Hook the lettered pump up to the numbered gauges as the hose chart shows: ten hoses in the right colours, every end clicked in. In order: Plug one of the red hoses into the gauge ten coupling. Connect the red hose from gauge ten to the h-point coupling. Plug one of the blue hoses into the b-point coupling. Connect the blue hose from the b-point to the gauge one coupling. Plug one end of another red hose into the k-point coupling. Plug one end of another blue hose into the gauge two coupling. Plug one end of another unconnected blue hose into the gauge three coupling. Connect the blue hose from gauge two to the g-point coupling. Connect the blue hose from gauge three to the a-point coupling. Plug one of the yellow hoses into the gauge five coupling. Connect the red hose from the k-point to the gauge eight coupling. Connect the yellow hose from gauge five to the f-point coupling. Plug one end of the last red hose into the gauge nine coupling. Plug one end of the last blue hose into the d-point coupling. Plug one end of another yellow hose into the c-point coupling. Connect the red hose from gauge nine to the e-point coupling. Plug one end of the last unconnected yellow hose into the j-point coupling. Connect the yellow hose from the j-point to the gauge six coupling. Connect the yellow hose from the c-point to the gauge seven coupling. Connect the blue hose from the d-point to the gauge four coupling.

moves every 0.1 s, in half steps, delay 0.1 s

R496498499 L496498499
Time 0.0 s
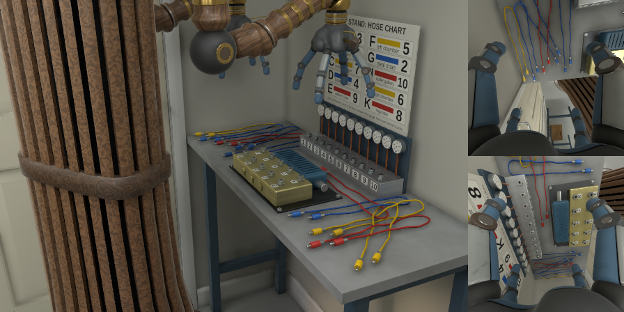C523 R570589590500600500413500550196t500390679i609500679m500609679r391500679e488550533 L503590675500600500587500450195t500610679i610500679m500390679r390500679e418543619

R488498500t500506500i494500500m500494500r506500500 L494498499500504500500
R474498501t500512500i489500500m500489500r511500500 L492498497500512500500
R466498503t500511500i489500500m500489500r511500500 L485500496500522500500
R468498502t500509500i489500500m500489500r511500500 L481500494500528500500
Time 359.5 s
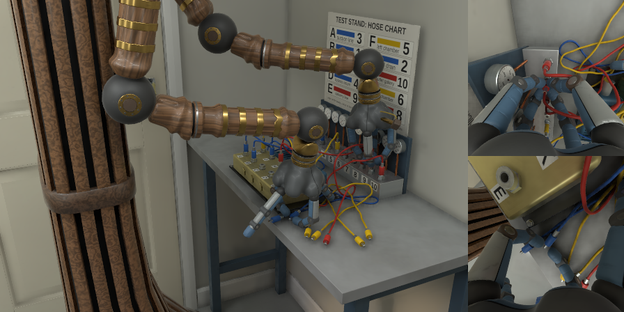C523 R535661531488598517560521423018t500481662i647500656m500518663r354500657e445567496 L598638575513599506462511408008t500515678i514500678m500487678r487500679e489549594

Ri498500502
hold
Rt500502501m499498501
Rt500504500m499496500 L498506500
Rt500505500m500496500 L498510500
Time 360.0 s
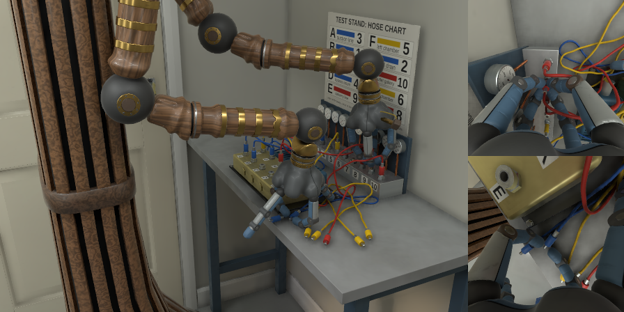C523 R535661530488598517560521423017t500482663i647500656m500518662r354500657e445567496 L598638575513599506462510408007t500515678i514500678m500487678r487500679e489549594

Rt500505500i499500501m500495500 L498512500
Rt500505500m500495500 L498514500
Rt500505500m500495500 L498516502
Rt500504497i497500502m500494496r501500501 L498518502
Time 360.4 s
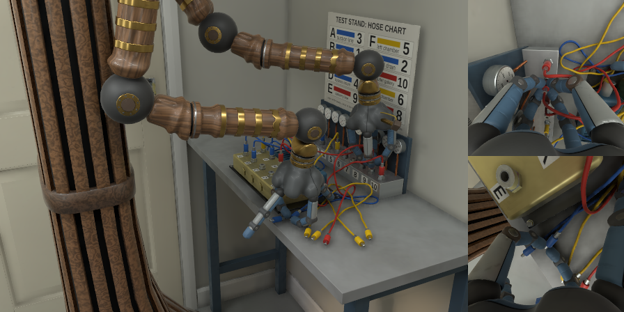C523 R535661531488598517560521423006t500487663i648500656m500513663r354500657e445567496 L598639575513599506462511408007t500515677i514500678m500487678r487499678e489549594

Rt500504497i495500504m500494495r503500503 L498514500
Ri493500506m500495496r504500504
Ri495500505m500495497
Rt500504498i495500505r503500502
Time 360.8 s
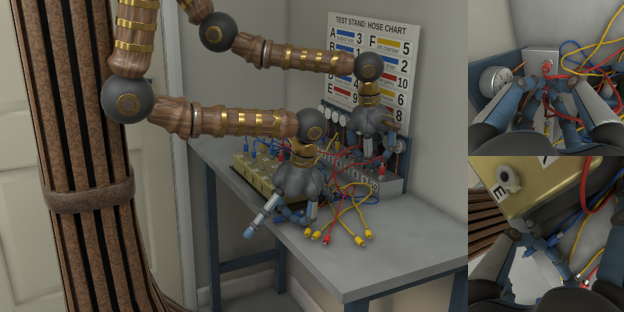C523 R535661531488598517560521423000t500490662i647500656m500510662r356500659e445567496 L598640575513599506462510408007t500515677i514500678m500487678r487499678e490549594

R498500500i493500506m500494496r502500502
R498496500498500502500t500505497m500493495r503500502 L498508500
R500492500m500492494r505500504 L498504500
R500488498t500505496i492500506m500491494r504500503 L498500500
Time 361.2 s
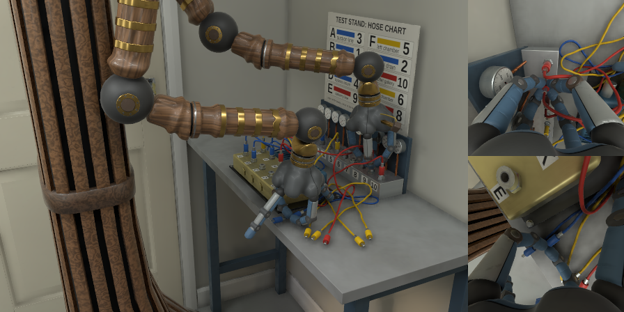C523 R535660531489598517560521423000t500491662i644500659m500510662r359500662e445567496 L598640575513599506462510408007t500515677i514500678m500487678r487499679e490549594

R500486498t500506496i492500506m500490493r504500503 L498496500
R498490498t500506495i492500506m500490492r503500502 L498494500
Rt500507495i493500505m500489492r505500503
Rt500508494i492500505m500488491r507500504
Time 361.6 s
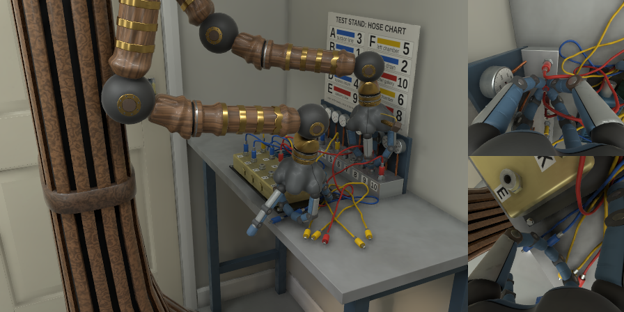C523 R536658530488598517560521422000t500491662i637500665m500510662r364500666e445567496 L598640575513599506462510408007t500515678i514500678m500487678r487500679e489549594

Ri492500505m500487490r508500505
Rt500509493i492500505r508500505
R496498501i492500505r508500505
R496480503i492500505r509500505 L498496500t500479485i468500475m500533474r534500473
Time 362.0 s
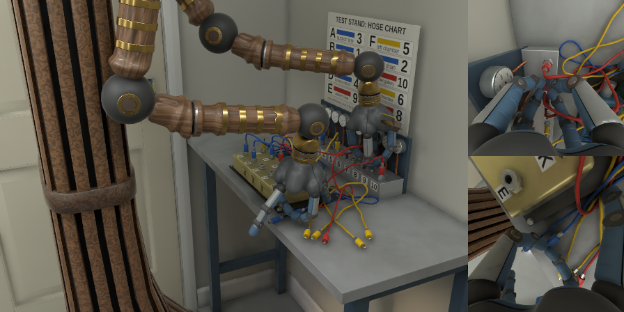C523 R536658530488598517560521422000t500491663i631500669m500510662r373500671e445567496 L598640575513599506462510408007t500515678i514500678m500487678r487500679e489549594

R497454504i492500505r507500504 Lt500498495i491500491m500509490r509500490
R503438508504494497500i491500504m500486489r506500503 L498498500t500516500i515500500m500483499r484500499
R510434511511484492500t500511491i493500504m500483486 L498498500t500518501i521500501m500476501r477500501
R513448510515482490500t500511490i494500503m500482485 L498486502t500522503i525499503m500473503r475500503
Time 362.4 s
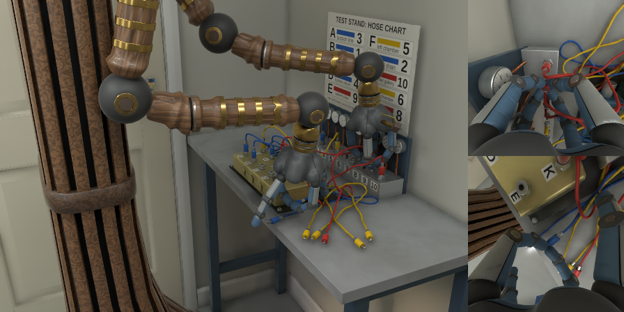C523 R536650531488598518561521424000t500491663i622500674m500510663r381500676e443566495 L598640575513599506462510408012t500518676i515501676m500486675r485500676e489549594

R513468506513484490500t500512490i498500501m500481484r500500499 L503472506t500516502i523498503m502475503r481500502
R515476508513482490500i501500499r498500499 L507454505t500511501i518497502m503481502r494500501
R517476510515478490500t500513489i504500498m500480483r496500498 L505436505i514496502m505485502r501500500
R519474508517478488500i505500498m500479482r496500498 L499418504498502502500t500497500i510495501m506489502
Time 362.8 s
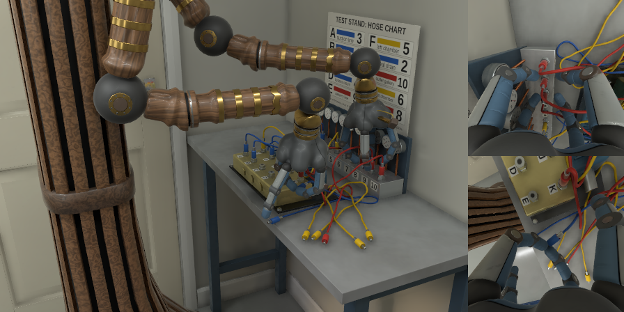C523 R539641532493596526573523435000t500491663i617500676m500510663r383500676e442566494 L596636574515599506462512408059t500542679i537503678m496463677r461500679e486551594

R517472508518478487500t500514488m500479481r497500498 L488410500496506501500t500493500i505495501m506493502r503500500
R515472506518478487500m500478480r498500499 L477418497495516495500i501496501m505497502
R515472506517478488500 L466440499493526491500i493500500m500506500
R515472506517478488500t500515487i499500500m500477479 L462458501492530489500i491502500m498510499
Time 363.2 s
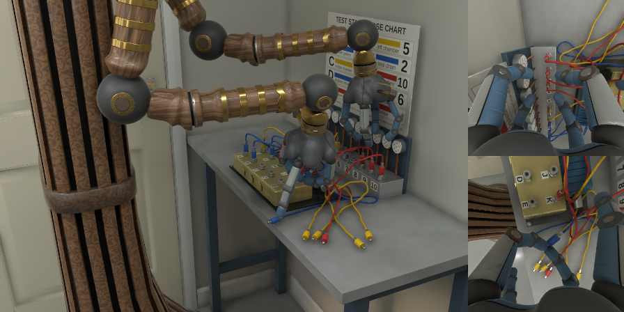C523 R544635535496593538585523453000t500491663i622500674m500509663r379500674e443566494 L595618574518598503457511410064t500537679i546498679m502453680r464500679e480555596

R517472508518476487500t500515486m500476478r501500501 L464470503492532487500i492502499m498510499
R517472508518476487500t500516485i498500501m500476477r502500501 L468478502492532487500
R519474508518478487500 L470482502490532485500i497501500m499503500
R519474508517478488500t500517485i498500501m500474476r503500501 L468482502490532485500
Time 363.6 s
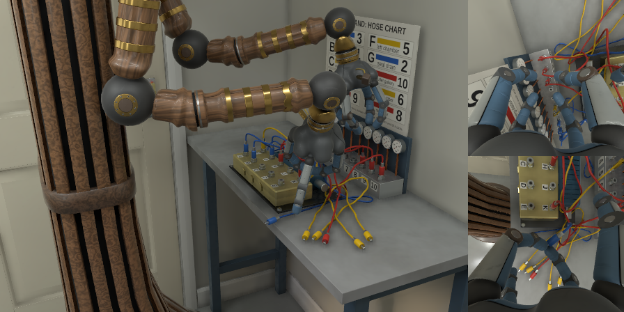C523 R548629536497587549594519472000t500491663i621500675m500509663r379500675e446567493 L588610574528596492438511422053t500536679i537500679m501463679r464500679e468561601

R517474508517478488500 L468480502492532485500
R515472508518478487500t500518484i497500501m500473474r502500501 L468478500492532485500
R517472506518478487500 L468478502490532485500
R517472508517478488500t500518483i498500501m500473473r502500501 L470480502490532485500
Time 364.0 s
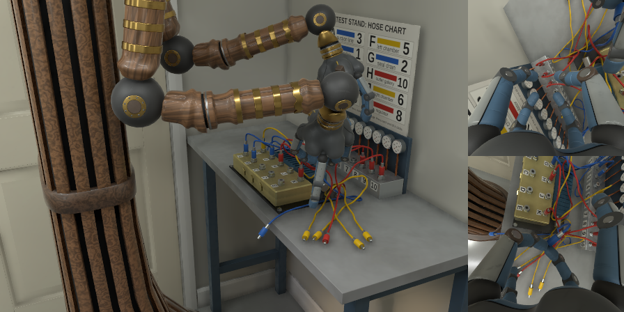C523 R552623538496580559599512491000t500491663i618500676m500509663r382500676e451568494 L582605574535591478422515439052t500536679i536500679m500464679r464500679e457566605

R517474510517480488500 L470480502490532485500
R516472512515482490500 L470480502490532485500
R510470515513484492500 L470480502490532485500
R505470520507488495500 L470480502490532485500
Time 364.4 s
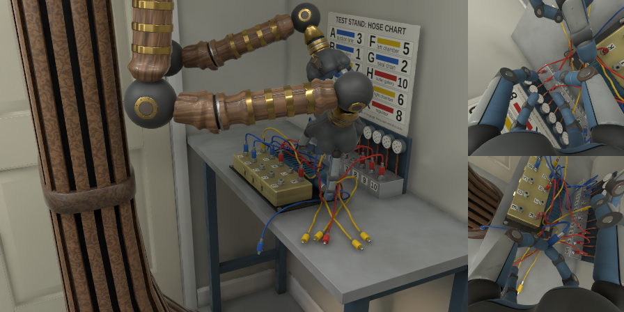C523 R557617540493573568600503507000t500491663i617500677m500510663r383500676e457569494 L576600573538584462412521458052t500536679i536500679m500464679r464500679e449568608

R497474523 L470478502492532485500
R494480519 L470478502492532485500
R495490509502500500500 L472478502490532485500
L472478502490532485500
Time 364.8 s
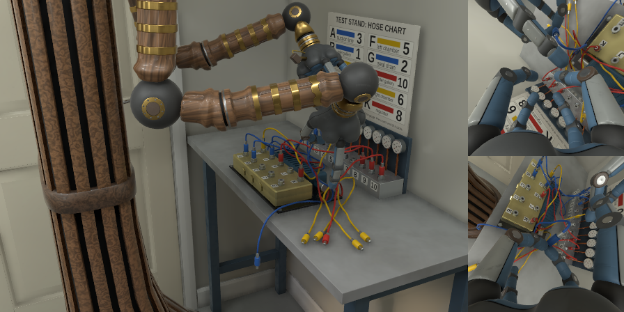C523 R557611544491571570599500513000t500491663i617500677m500510663r383500676e459570495 L570596573536577448407530479052t500536679i536500679m500464679r464500679e444569610

L472480502490532485500
L474480501490532485500
L472480502490532487500
L472480502492532485500
